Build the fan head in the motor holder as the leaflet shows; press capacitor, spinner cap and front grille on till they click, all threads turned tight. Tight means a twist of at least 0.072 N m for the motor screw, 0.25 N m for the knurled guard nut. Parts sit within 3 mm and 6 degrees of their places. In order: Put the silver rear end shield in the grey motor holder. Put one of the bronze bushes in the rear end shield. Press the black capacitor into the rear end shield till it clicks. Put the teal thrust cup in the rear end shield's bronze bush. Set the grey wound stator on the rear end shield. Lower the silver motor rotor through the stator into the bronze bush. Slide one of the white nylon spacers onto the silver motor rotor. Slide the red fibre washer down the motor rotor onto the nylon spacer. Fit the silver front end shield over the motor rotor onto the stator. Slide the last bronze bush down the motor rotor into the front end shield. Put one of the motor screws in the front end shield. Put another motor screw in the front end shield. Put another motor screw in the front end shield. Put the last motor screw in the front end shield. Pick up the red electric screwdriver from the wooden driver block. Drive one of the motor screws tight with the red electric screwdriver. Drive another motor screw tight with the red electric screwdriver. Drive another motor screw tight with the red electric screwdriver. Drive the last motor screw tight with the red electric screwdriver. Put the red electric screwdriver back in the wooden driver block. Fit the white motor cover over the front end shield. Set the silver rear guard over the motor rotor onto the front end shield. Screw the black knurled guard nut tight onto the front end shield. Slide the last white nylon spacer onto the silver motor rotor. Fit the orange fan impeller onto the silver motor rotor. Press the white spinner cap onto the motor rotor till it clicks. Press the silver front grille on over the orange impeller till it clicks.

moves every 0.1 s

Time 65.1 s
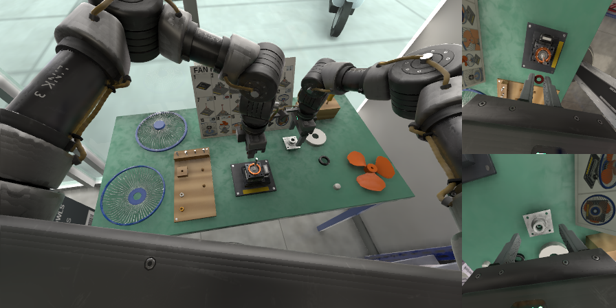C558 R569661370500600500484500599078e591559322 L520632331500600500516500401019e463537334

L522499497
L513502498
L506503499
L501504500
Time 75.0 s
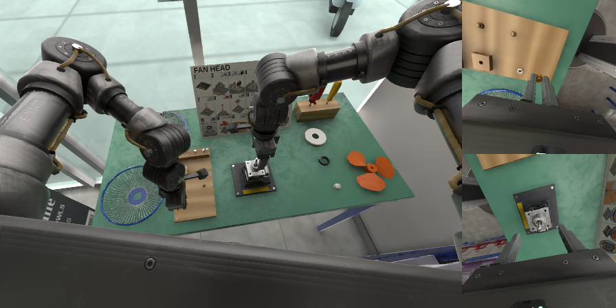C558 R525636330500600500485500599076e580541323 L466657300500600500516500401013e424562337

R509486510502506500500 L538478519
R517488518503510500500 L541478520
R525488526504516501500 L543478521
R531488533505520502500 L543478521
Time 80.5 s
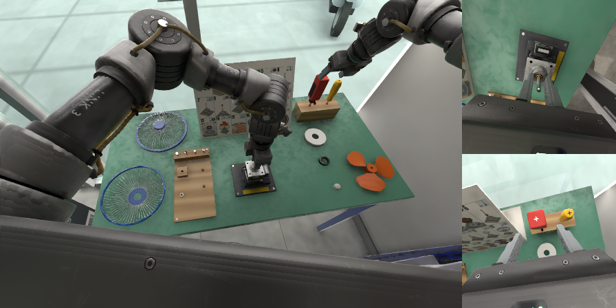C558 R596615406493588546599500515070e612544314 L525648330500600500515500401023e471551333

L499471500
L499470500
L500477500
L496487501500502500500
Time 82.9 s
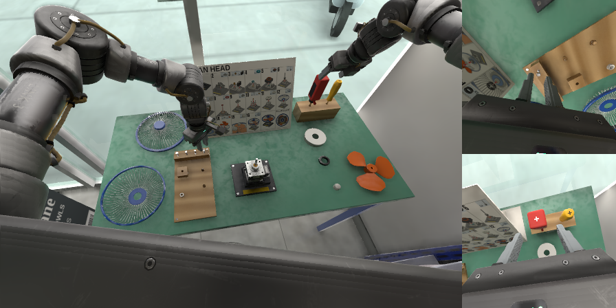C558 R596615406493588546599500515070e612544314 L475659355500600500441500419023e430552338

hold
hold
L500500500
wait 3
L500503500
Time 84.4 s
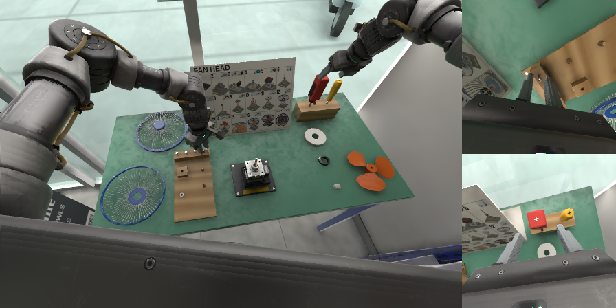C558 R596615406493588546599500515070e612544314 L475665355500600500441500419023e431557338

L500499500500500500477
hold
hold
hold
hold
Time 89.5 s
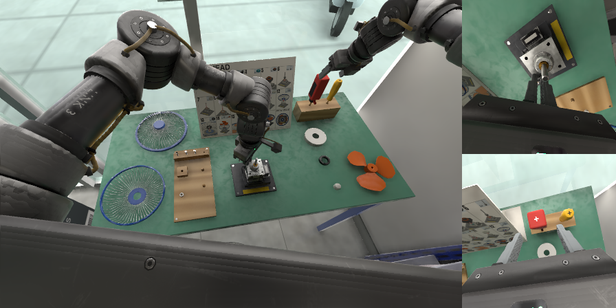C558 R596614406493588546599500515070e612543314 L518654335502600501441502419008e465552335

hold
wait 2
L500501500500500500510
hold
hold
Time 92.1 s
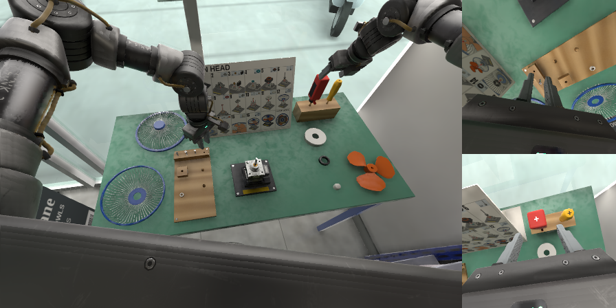C558 R596614406493588546599500515070e612544314 L476648350500600500441501419022e427544337

L470517510
L479516507
L489516504e496507500
L496515502e501507501
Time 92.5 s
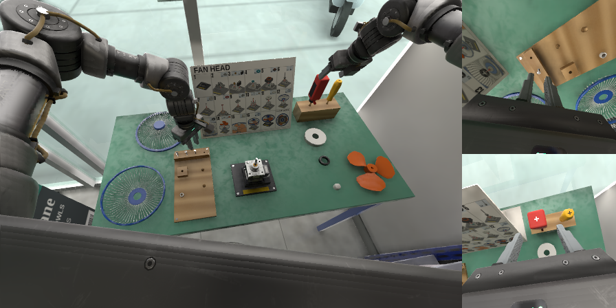C558 R596615406493588546599500515070e612544314 L467655353500600500441500419022e420549336

L499512501
L500508499
L500502500
hold
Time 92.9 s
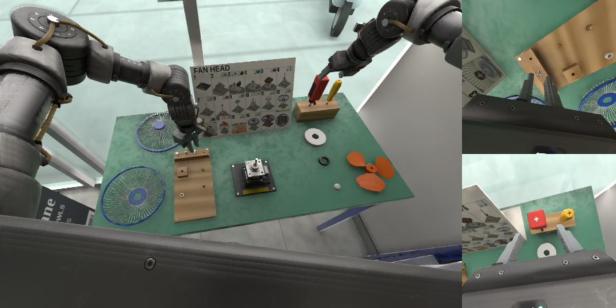C558 R596615406493588546599500515070e612544314 L466659353500600500441500419022e421551336

hold
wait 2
L500503500
L499506501
L499511501e499514500
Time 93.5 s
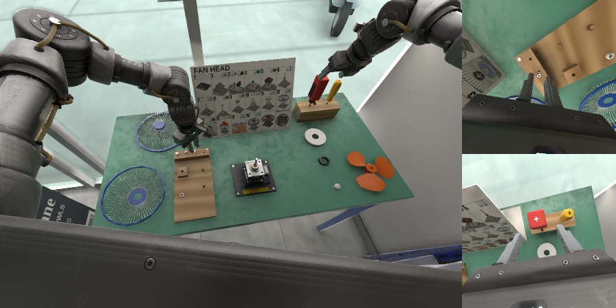C558 R596615406493588546599500515070e612544314 L466660354500600500441500419022e421552337

L499514500e499519500
L500513499e498516499
L500507500500500500500
L500503500
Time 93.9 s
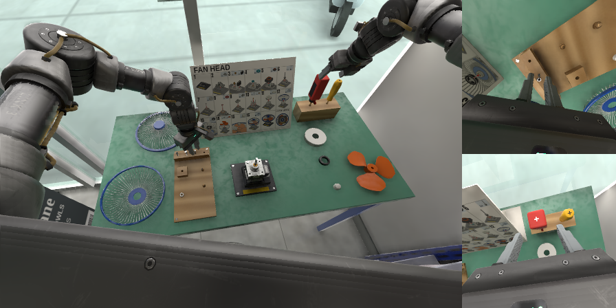C558 R596614406493588546599500515070e612544313 L466664354500600500441500419022e420557336

hold
hold
L500500500500500500478
hold
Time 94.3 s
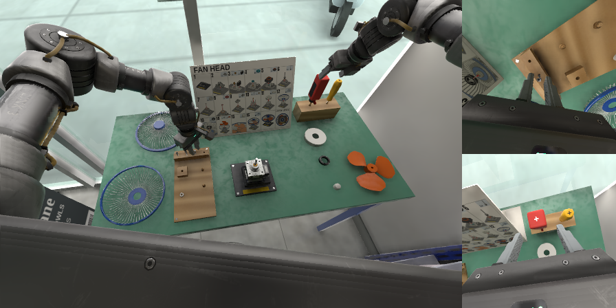C558 R596614406493588546599500515070e612544314 L466665354500600500441500419015e421558336

hold
hold
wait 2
L500493500
L500486500
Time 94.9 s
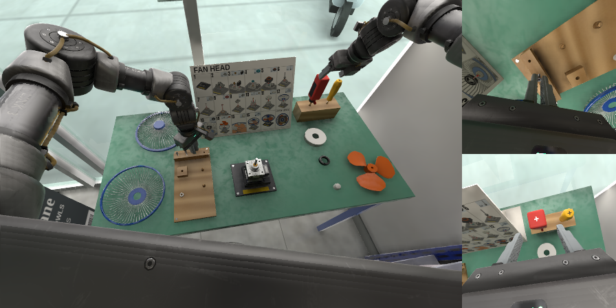C558 R596614406493588546599500515070e612544314 L466664354500600500441500419008e420557336

L500476500
L500470499
L502470498
L505474497
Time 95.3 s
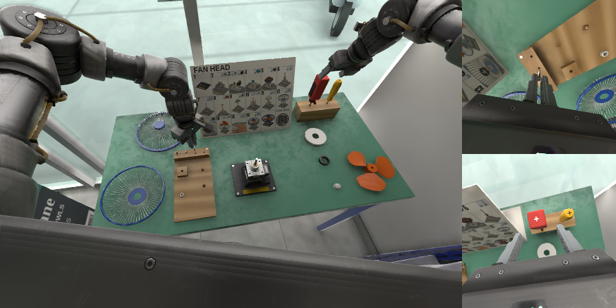C558 R596614406493588546599500515070e612544314 L466654354500600501441500419008e418550336

L512476495
L521477492
L531477487
L540477482e532483503
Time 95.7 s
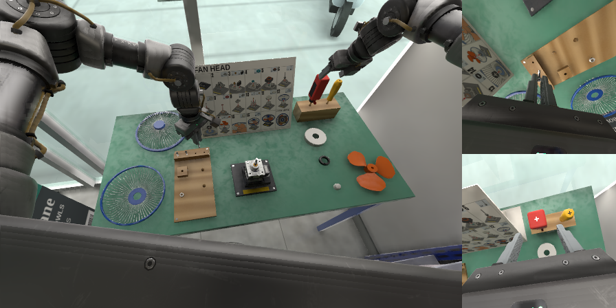C558 R596614406493588546599500515070e612544313 L475643350500600500441500419008e423544336

L545477480
L548478479
L549478478
L549478478
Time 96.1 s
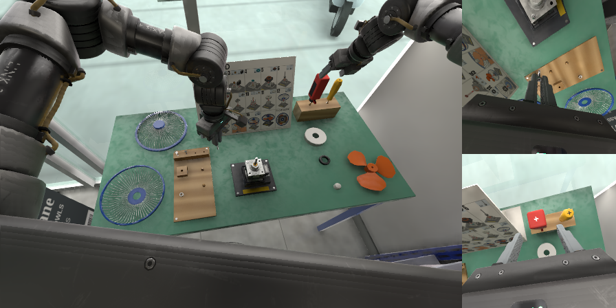C558 R596614406493588546599500515070e612543314 L494633342500600500441500419008e439537337

L548479478
L549482478
L548489479e545493492
L547494480e546497490
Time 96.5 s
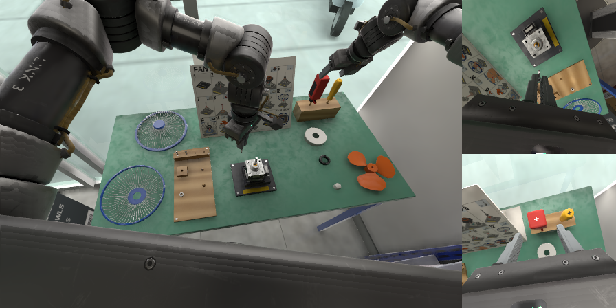C558 R596614406493588546599500515070e612543314 L514626333500600500441500419008e458534335

L541498482e541499489
L535500484
L525500489
L517501492
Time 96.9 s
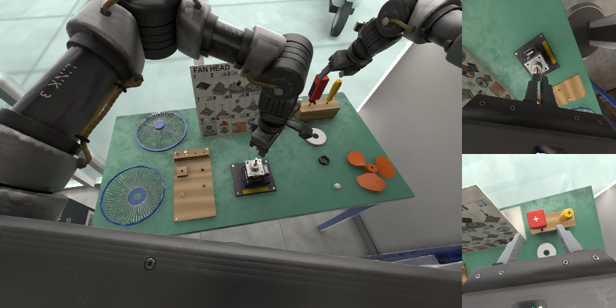C558 R596615406493588546599500515070e612544314 L529626326500600500441500419008e472534331

L508506496
L503514499
L500525501
L499531500
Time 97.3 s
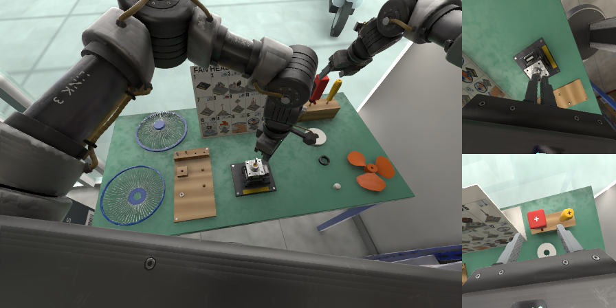C558 R596614406493588546599500515070e612544314 L531632326500600500441500419008e476539330

L499527500
L500519500
L500509500
hold
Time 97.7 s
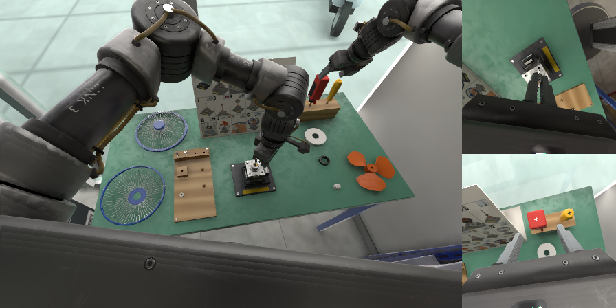C558 R596614406493588546599500515070e612544314 L531640326500600500441500419008e476545330

L500500499
hold
hold
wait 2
L499502500
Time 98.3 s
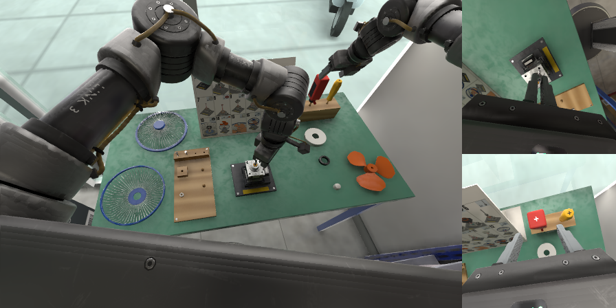C558 R596614406493588546599500515070e612544314 L531640325500600500441500419008e476545330

L499505500500500499500
L499509500
L499511500
L499511500
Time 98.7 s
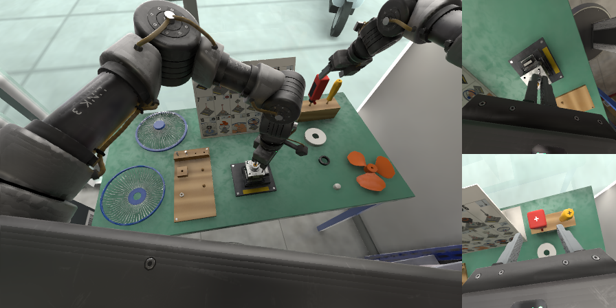C558 R596614406493588546599500515070e612544314 L531644325501600500441500419008e476548331

L499510500501500500500
L500511500
L500512499
L500512500
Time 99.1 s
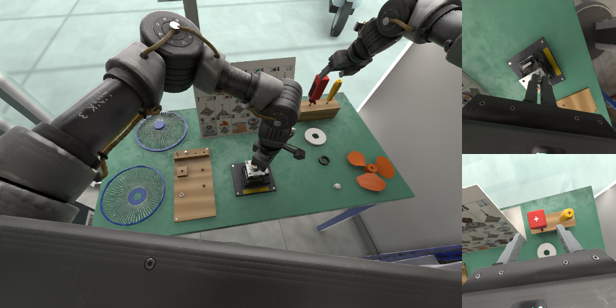C558 R596614406493588546599500515070e612544314 L531648325501600501441501419008e477551331

L500512500
L500512500
L500510500
L500508500
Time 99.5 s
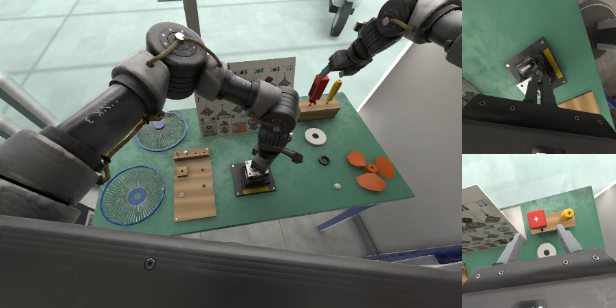C558 R596614406493588546599500515070e612544314 L531653325501600501441501419008e477555330

L499505500
hold
L500500500
hold
hold
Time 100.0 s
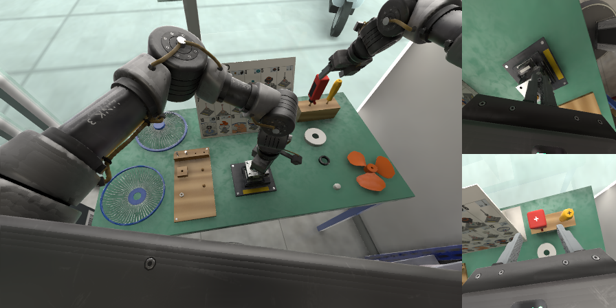C558 R596614406493588546599500515070e612544314 L531655325501600501441501419008e477556330

L500500500500500500510
hold
hold
hold
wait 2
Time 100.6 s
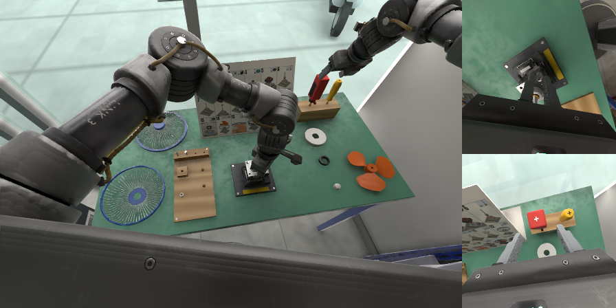C558 R596614406493588546599500515070e612544314 L531655325501600501441501419018e477556330

L499496500e499494500
L499490500e500490501
L500480500e498484502
L500469499e496476502
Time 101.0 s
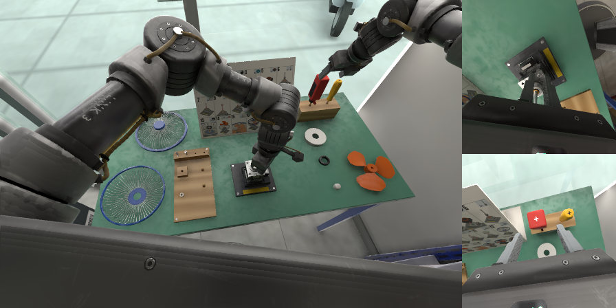C558 R596614406493588546599500515070e612543314 L531649325501600501441501419018e477552330

L500463500
L500465500
L498476500500499500504
L495487501500498500500
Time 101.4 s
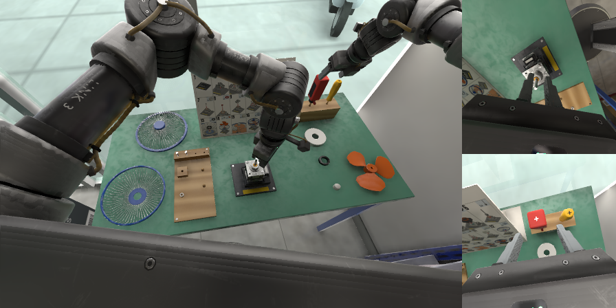C558 R596615406493588546599500515070e612544314 L530637326501600501442502419022e475543331

L489495504499494500500
L481500507499488500500
L471500511499482500500
L461500514500477500500
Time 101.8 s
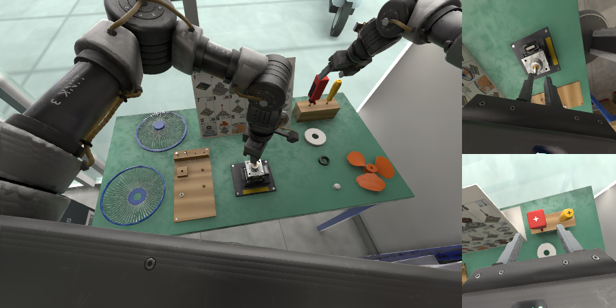C558 R596615406493588546599500515070e612544314 L521636329501600500459501409022e467543334

L454501516500473500500
L451503518500470500500e450502510
L450506518499469500500
L449510518499469500500
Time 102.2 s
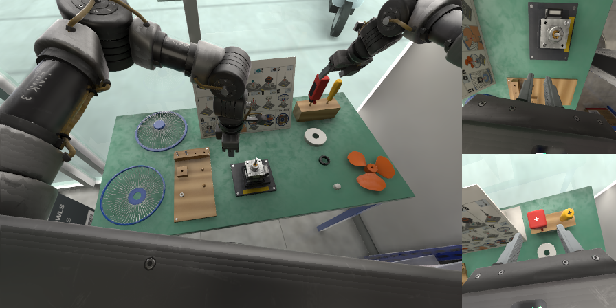C558 R596614406493588546599500515070e612544314 L501638336501600500501500400022e447544338

L449513519499468501500
L449515519500469501500
L449515518500469500500
L449516518500469500500e453511495
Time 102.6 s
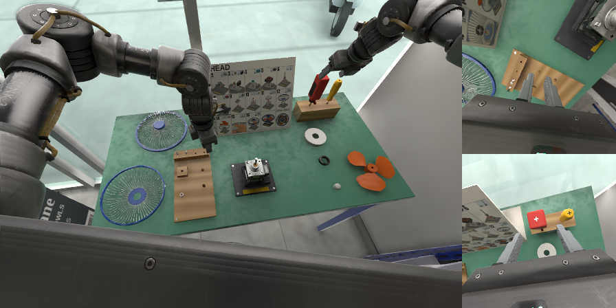C558 R596614406493588546599500515070e612544314 L480644344501600500545500411022e427550337

L451515518500470500500e459509494
L454516517500472501500e465510492
L460516514500476501500
L469515511500481500500
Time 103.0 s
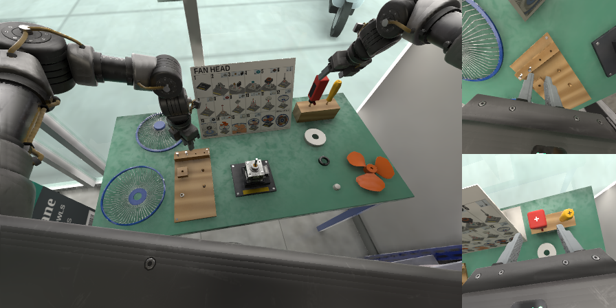C558 R596615406493588546599500515070e612544314 L462652350500600500575500434022e411555334

L480515507500487500500
L489516504500493500500
L496514502500497500500
L499511501
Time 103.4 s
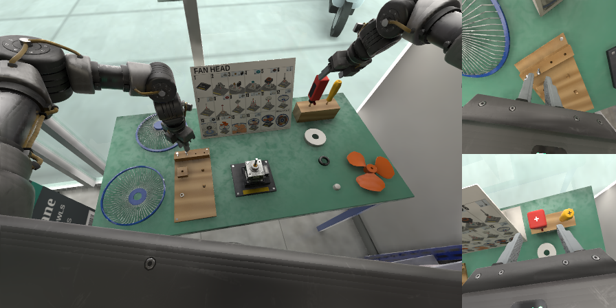C558 R596615406493588546599500515070e612544314 L457658352500600500581500441022e407560332

L500507500
hold
hold
hold
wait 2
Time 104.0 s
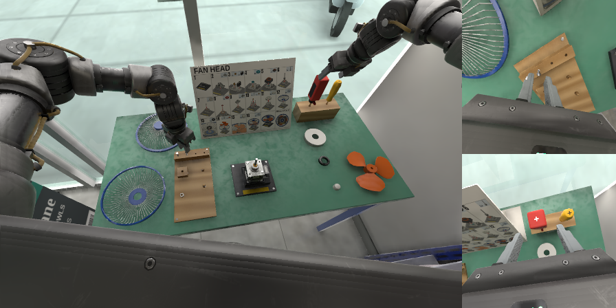C558 R596615406493588546599500515070e612544314 L457659352500600500581500441022e408561332

L500503500
L499507499
L499512499
L500514500
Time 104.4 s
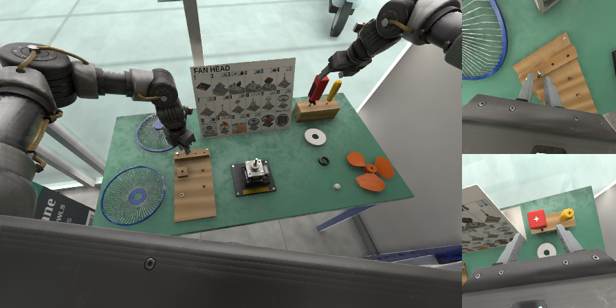C558 R596615406493588546599500515070e612544314 L457662352500600500581500441022e408563332

L500512500
L500507500
L500503499
hold
